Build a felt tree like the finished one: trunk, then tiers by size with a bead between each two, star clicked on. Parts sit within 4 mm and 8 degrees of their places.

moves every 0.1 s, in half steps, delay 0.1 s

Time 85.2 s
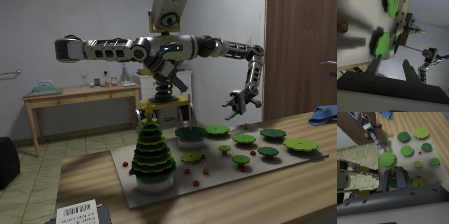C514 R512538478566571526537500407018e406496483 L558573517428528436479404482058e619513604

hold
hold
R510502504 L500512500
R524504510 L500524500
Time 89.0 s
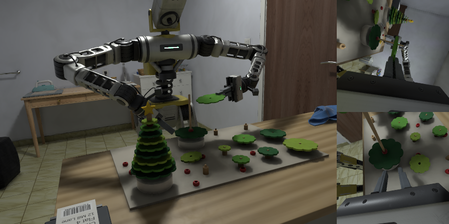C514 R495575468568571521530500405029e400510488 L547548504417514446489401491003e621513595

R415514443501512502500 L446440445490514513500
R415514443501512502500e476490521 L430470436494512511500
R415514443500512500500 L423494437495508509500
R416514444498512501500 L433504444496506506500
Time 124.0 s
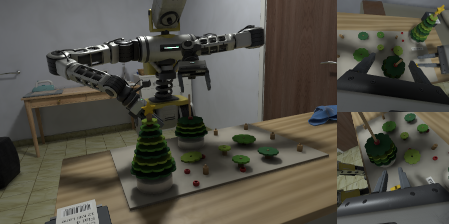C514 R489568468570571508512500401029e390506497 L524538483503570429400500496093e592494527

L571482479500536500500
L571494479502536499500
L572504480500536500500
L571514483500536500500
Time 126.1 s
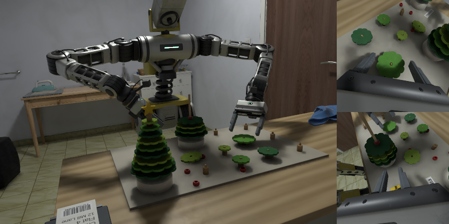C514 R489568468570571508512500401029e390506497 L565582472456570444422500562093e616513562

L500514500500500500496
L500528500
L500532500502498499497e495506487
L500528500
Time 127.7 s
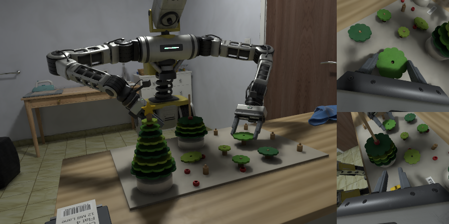C514 R489568468570571508512500401029e390507497 L565585472456571444421500562077e616514561

L462430514500518500500
L444422522500526500508
L434420524500528500500
L432420524500530500500
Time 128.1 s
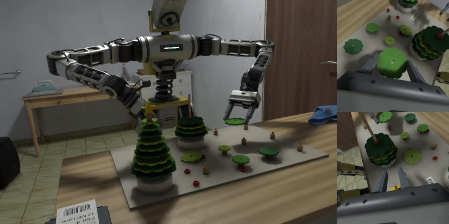C514 R489568468570571508512500401029e390507497 L556570476449571451431500572075e617508562

L433420526500530500500
L433420526500530500500e493470479
L433420526501530502500e492464475
L437422525501528502508e488470472
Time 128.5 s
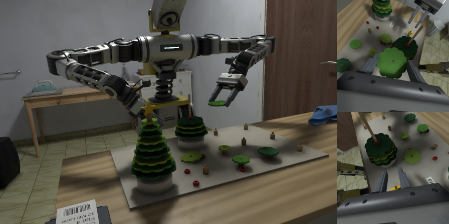C514 R489568468570571508512500401029e390506497 L541552481440571464449500586075e617502559

L446434521500524500500
L459452515500520500500
L473480507
L485502500
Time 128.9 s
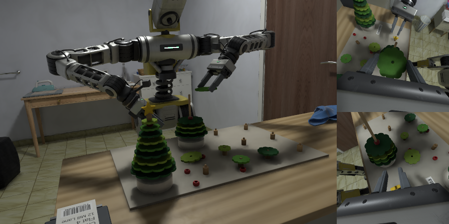C514 R489568468570571508512500401029e390506497 L530539485434571475464500593074e614497554

L494510500
hold
hold
L501500497500500500508
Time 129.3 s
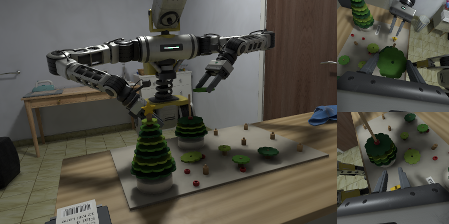C514 R489568468570571508512500401029e390506497 L529541486434571475464500593074e614497552

hold
L500500500
hold
hold
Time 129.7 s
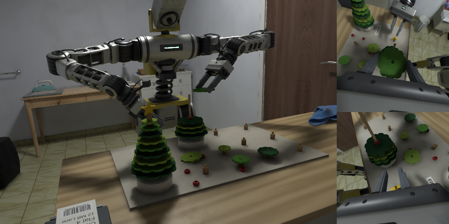C514 R489568468570571508512500401029e390506497 L529541485434571475464500593073e614497552

L469500487
L437502475
L430504473
L443504478
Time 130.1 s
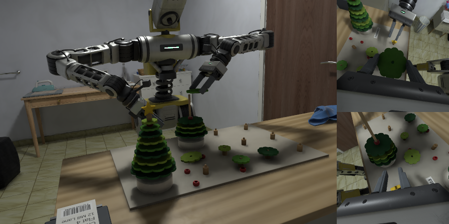C514 R489568468570571508512500401029e390506497 L520541482434571475464500593073e610497546

L469510487
L490520496
L500534500
L500546500e499514498
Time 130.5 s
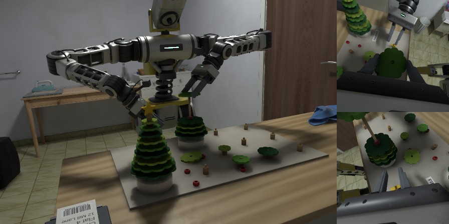C514 R489568468570571508512500401029e390506497 L514544480434571475464500593073e605497540

L500560500
L500568500
L501566502
L500556500
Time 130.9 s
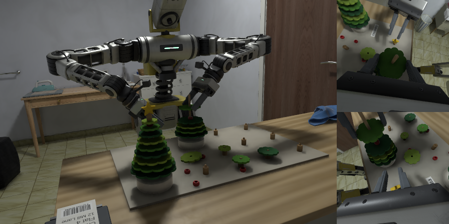C514 R489568468570571508512500401029e390507497 L514558480434571475464500593073e604503539

L500536500
L500516500500500500520
L502506499
hold
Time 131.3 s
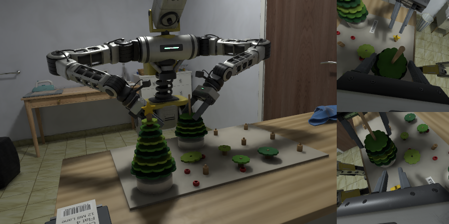C514 R489568468570571508512500401029e390507497 L514564480434571475464500593093e604507539

L500500500
hold
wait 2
L501486502
L507470501
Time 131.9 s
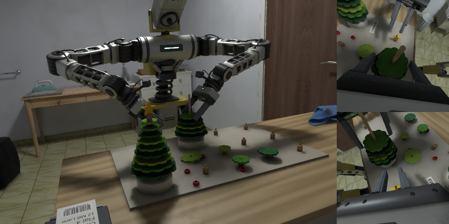C514 R489568468570571508512500401029e390507497 L514564480434571475464500593093e604507539

L534466499498496501500
L556470489498492501460
L551476452497482503460
L530482411496470506460
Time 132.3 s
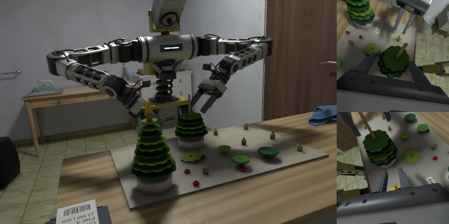C514 R489568468570571508512500401029e390507497 L523557478435570471460501591075e608505543

L513488392494464507469e472490464
L503490390494464507500e461488454
L490496394494464507500
L474502398494464507500
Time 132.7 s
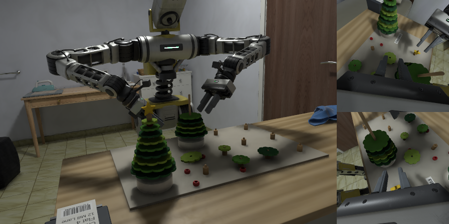C514 R489568468570571508512500401029e390506497 L525555455441566452437501578029e603503537

L456510406493462505500
L444518413493464505500
L442532420493470505500
L448554429495474504500
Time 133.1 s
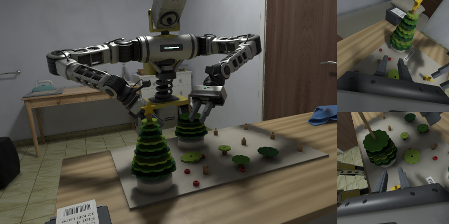C514 R489568468570571508512500401029e390506497 L515558435453561436419501559029e587502524

L462576447497484503500
L476592464
L486586478
L489570483
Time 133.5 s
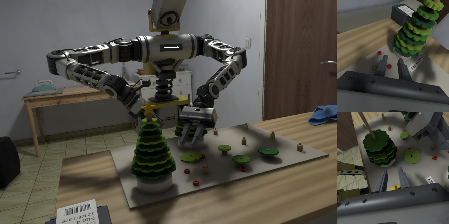C514 R489568468570571508512500401029e390506497 L508575424459559431414500551029e570515519

L491546489
L495526493e473512498
L498510496
hold
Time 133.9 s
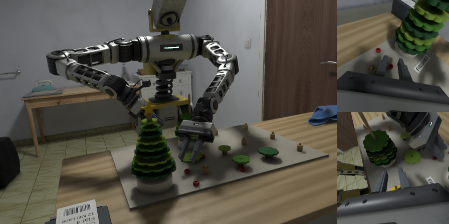C514 R489568468570571508512500401029e390506497 L507583422459559431414500551029e561521518

L500502500500498500500
hold
hold
L500514500
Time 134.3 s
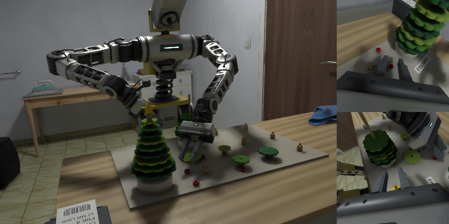C514 R489568468570571508512500401029e390506497 L507584422459559430414500550029e561521518

L498532501
L497540499
L499536498
L500524500
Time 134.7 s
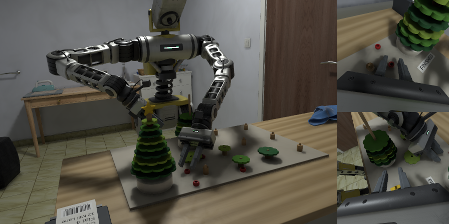C514 R489568468570571508512500401029e390506497 L507590422459559430414500550029e557526519

L500512500
L500504500
hold
L502500499500500500483
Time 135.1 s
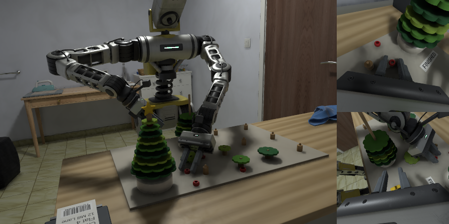C514 R489568468570571508512500401029e390506497 L507592422459559430414500550029e554529520

hold
hold
hold
hold
L500500500500500500493
L500500500500500500504
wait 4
L501468502500502500500
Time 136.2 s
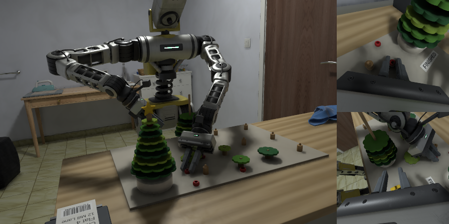C514 R489568468570571508512500401029e390506497 L507592422459559430414500550018e554530521

L505438507500504500500
L520424526500510500500
L534424549500516500500
L544424562500520500500
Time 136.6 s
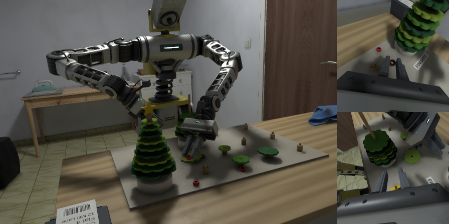C514 R489568468570571508512500401029e390506497 L510580425456559432416501555018e565518518

L547426569501524502500
L545426575503526501500
L537426578500528500500
L529428583500528500500
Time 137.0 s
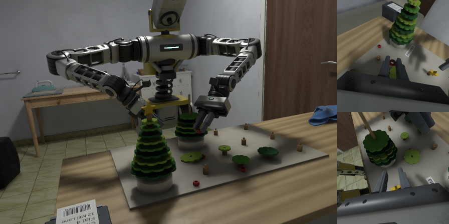C514 R489568468570571508512500401029e390506497 L520564440445559441427500568018e588506525

L522430588501530502500
L511434593501530502500
L502438597500530500500
L494440598500530500500
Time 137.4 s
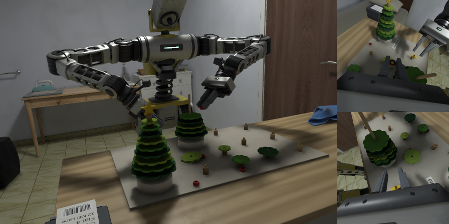C514 R489568468570571508512500401029e390506497 L524549460434559454443500582018e604503539

L489444598501530502500
L490454585501526502500
L491466567500520500500
L490486537
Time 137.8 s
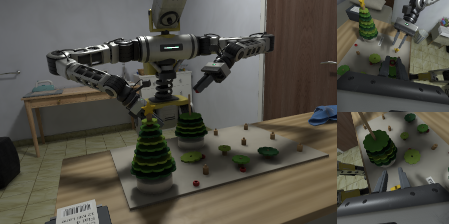C514 R489568468570571508512500401029e390506497 L522538479426559467460500591018e612500549

L489506511e499496498
L493510499501502502500
hold
hold
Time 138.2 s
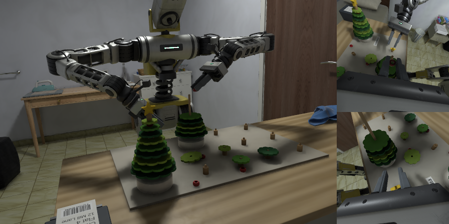C514 R489568468570571508512500401029e390506497 L521539482425559470463500593018e612500550

hold
L486502493
L473504488
L470504486
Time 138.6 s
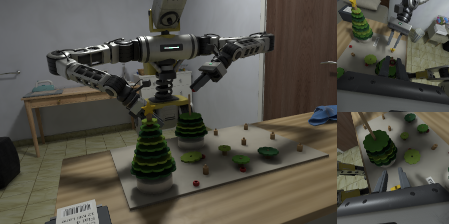C514 R489568468570571508512500401029e390506497 L518539481425559470463500593018e612500549

L474504489
L485510495
L497522499
L500546500
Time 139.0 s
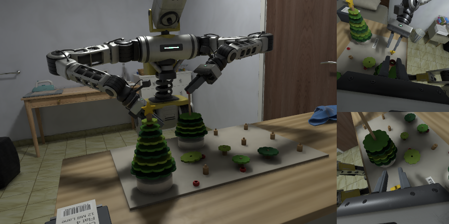C514 R489568468570571508512500401029e390506497 L514541480425559470463500593018e609500544

L500568500
L500582500
L500580500
L502554499
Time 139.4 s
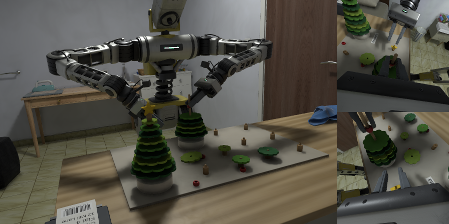C514 R489568468570571508512500401029e390506497 L514556480425559470463500593018e608507544

L502524499499500498511
L500506500
L500500500500500500500
hold
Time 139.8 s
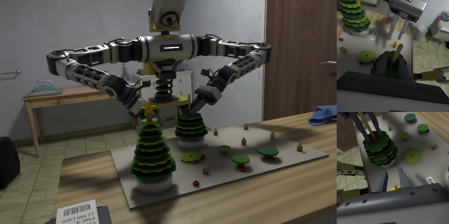C514 R489568468570571508512500401029e390506497 L514561479425559470463500593029e607512544

L500500500
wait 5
L499500503
hold
hold
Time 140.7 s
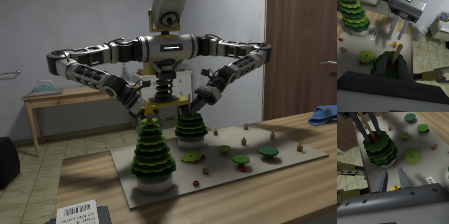C514 R489568468570571508512500401029e390506497 L514561480425559470463500593029e607512544

hold
R523500484499496503500 L502490499e501486497
R548500464498492505540 L504480500
R567502448496488506540 L525476507500498500500
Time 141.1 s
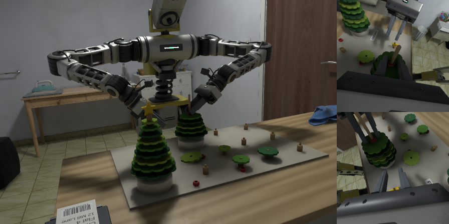C514 R492568465569571509514499401029e392507495 L514559480425559470463500593029e607511544

R577506441495486509540e587508435 L549478512502496499500
R574528445493484509514 L571478503502490495500
R562552452493484509500 L586480488504482490500
R547558463496490506500 L591480479507476486500
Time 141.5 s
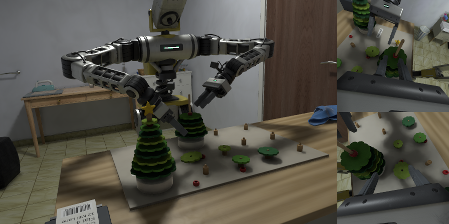C514 R508572454563576514525497403083e410510481 L526555481429561466457500590029e612507550

R535548470497496503500 L590480477509474485500
R520536485 L577482481508476488500
R507524495 L557488485505482491500
R500512500 L529494492
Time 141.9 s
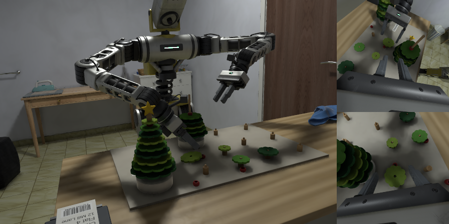C514 R515582449561578516529496404083e423516477 L544551476442570458442500581029e616499557

L509498496501498497500
hold
L498500501500500500500
R500500500499500498497
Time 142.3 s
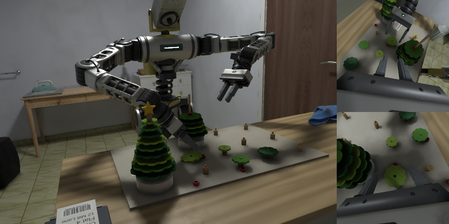C514 R514582449561578515529496404083e423517477 L547550475444571457440500580029e616498558

R500506500501498491496 L500500500
R498514501501498487500
R497526499501500491500
R499534498500500496497
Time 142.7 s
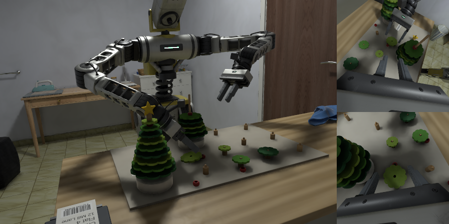C514 R514585449566574516529494405079e422519478 L547550475444571457440500580029e617498558

R502536499501500497496
R502532499500500500497
R502518499500500500500
R499506498500500500497
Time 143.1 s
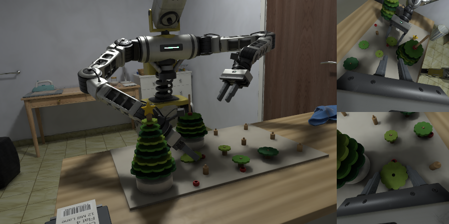C514 R514592448566573516529494405073e424524479 L546550475444571457440500580029e617498558

hold
hold
R500500500500500500497
hold
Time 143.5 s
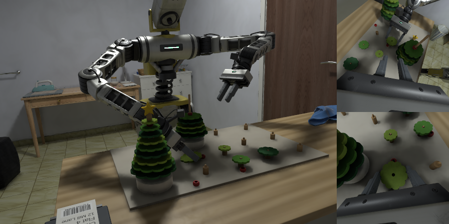C514 R514592448567573516529495405070e424525480 L546550475444571457440500580029e617498558

hold
R500500500500500500497
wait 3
R500500500500500500497
R500498500500500500496
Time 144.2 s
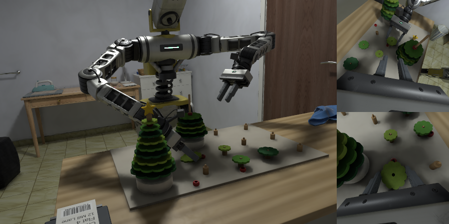C514 R514592448567573516529495405067e424525480 L546550475444571457440500580029e617498558

R500494500500500500508
R500488500
R500480500500500500508
R496460502
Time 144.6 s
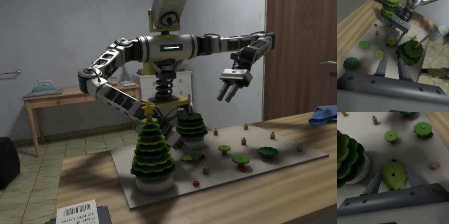C514 R514591448567573516529495405064e424524479 L546550475444571457440500580029e617498558

R492438506
R476420515500498504500e459448500
R459412526501496508500e450438504
R451410534501496508500
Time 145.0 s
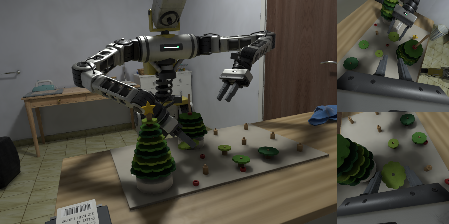C514 R512578450566574516530494405064e418516479 L547550475443571457440500580029e617498558

R451410538499496509500
R461410547500496511500
R478410557503496512500
R497416564501496513500
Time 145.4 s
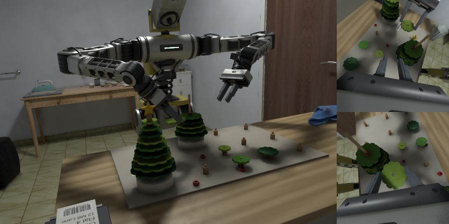C514 R502558458560578517532496405063e406504483 L546550475443571457440500580029e617498558

R512422569500496511500
R518436562500496511500
R518454549501496508500
R514482529e508484494
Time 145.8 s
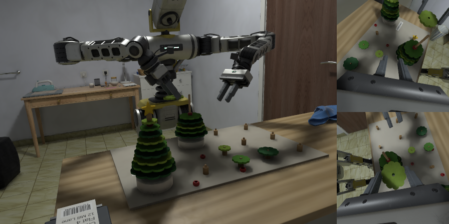C514 R503541472552583519535499406063e405497483 L546550476444571457440500580029e617498558

R508506514
R503510503
hold
hold
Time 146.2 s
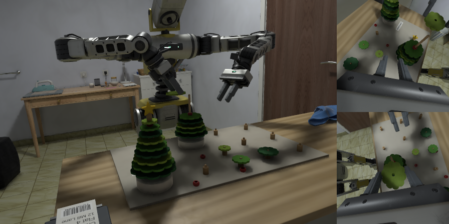C514 R505540476551584520536500407063e407495482 L546550475444571457440500580029e617498558

R500500500
R504502500
R528502510
R552502519
R557502522
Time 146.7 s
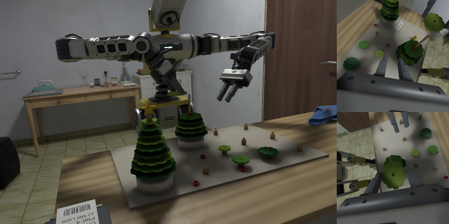C514 R507540477551584520536500407063e409495481 L546550475444571457440500580029e616498558

R549504518
R528510510
R510522502
R500542500
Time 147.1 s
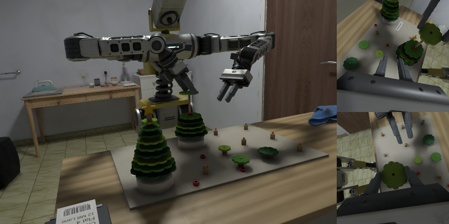C514 R518542481551584520536500407063e418495477 L547550475444571457440500580029e616498558

R497562499e501518497
R499570498
R500568500
R500546500
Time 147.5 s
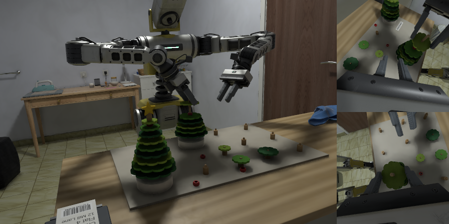C514 R517553481551584520536500407063e418499477 L546550475444571457440500580029e617498558

R500522500498500501519
hold
R500502500500500500500
hold
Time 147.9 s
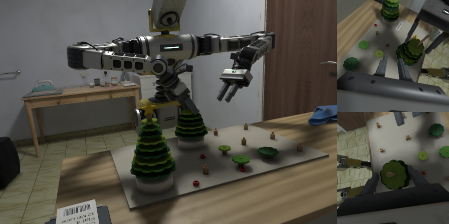C514 R517560481551584519536500407082e418502477 L546550475444571457440500580029e617498558

hold
hold
R499486498
R496472495
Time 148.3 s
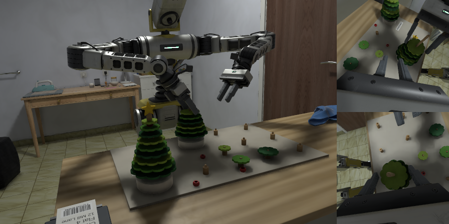C514 R517560481551584519536500407082e418502477 L547550475444571457440500580029e617498558

R475470487
R459474470501500497460
R484482442503500492460
R520496420505498487460
